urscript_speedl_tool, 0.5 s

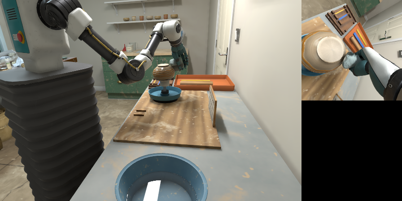R 154 221 1050, 26 94 -23, 14 20 97, 0, tips 17 46 121, 22 59 125, 4 55 125, -13 51 122, -28 54 109. Base. Camera 412, -2 36 93, 100 5 0

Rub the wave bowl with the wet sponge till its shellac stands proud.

speedl(in_tool([0.005, 0.026, -0.014, -0.06, -0.08, -0.17]), a=5)
rq_move(255)
set_thumb([0.000, 0.000, 0.000])
set_index([0.000, 0.000, 0.000])
set_middle([0.000, 0.000, 0.000])
set_ring([0.000, 0.000, 0.000])
set_little([0.000, 0.000, 0.000])
set_base([-0.001, 0.000, 0.001])
